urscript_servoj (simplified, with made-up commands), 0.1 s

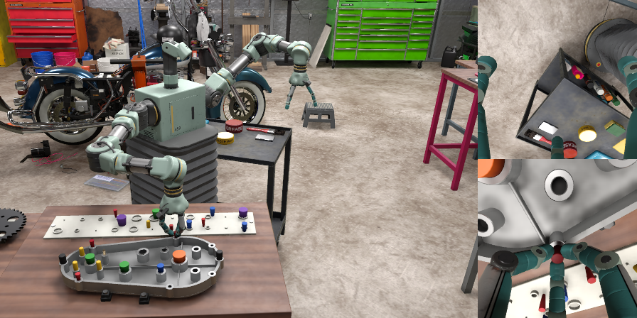R joints 85 59 -83 83 -130 113 -3, 525 -427 1063, 0 0 -100, -99 17 0, 10, tips 0 -13 146, 12 7 146, -11 6 147. L joints -16 129 22 94 -87 107 -107, 414 435 1300, 0 0 -100, 0 -100 0, 142, tips 0 82 147, 71 -41 147, -71 -41 147. Torso joints 481. Base. Camera 1482 -1204 1909, -59 68 -42, 75 66 1
right: servoj([1.4868, 1.0269, -1.4510, 1.4546, -2.2655, 1.9650, -0.0494])
right: rq_move(236)
right: set_thumb([0.000, -0.013, 0.146])
right: set_index([0.012, 0.007, 0.146])
right: set_middle([-0.011, 0.006, 0.147])
left: servoj([-0.2865, 2.2566, 0.3763, 1.6389, -1.5106, 1.8632, -1.8737])
left: rq_move(0)
left: set_thumb([0.000, 0.082, 0.147])
left: set_index([0.071, -0.041, 0.147])
left: set_middle([-0.071, -0.041, 0.147])
set_torso([0.481])
set_base([0.000, 0.000, 0.0000])

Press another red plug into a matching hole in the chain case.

right: servoj([1.5029, 1.0274, -1.4554, 1.4576, -2.2671, 1.9816, -0.0554])
right: rq_move(228)
right: set_thumb([0.000, -0.016, 0.145])
right: set_index([0.014, 0.008, 0.145])
right: set_middle([-0.014, 0.008, 0.145])
left: servoj([-0.2876, 2.2567, 0.3766, 1.6386, -1.5105, 1.8626, -1.8737])
set_base([0.000, 0.000, 0.0001])
